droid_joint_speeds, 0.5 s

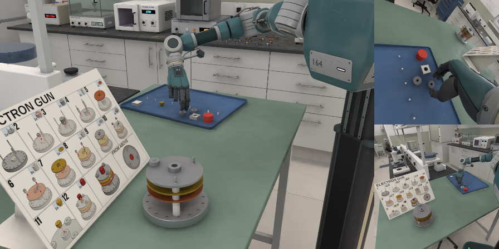R joints 116 112 -130 91 117 -79 -99, 271 -490 45, 0 0 -100, 26 96 0, 32, tips 15 23 124, 24 70 126, 6 70 125, -10 40 66, -21 39 60. Torso joints 747. Base. Camera 805 635 523, -40 -82 -41, -90 44 -1

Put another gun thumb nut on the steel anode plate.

[0.01, -0.02, -0.07, -0.02, 0.02, 0.05, -0.04, 0.67, 0.000, 0.000, 0.000, 0.000, 0.000, 0.000, 0.000, 0.000, 0.000, 0.000, 0.000, 0.000, 0.000, 0.000, 0.000, 0.000, 0.000, 0.000, 0.000]
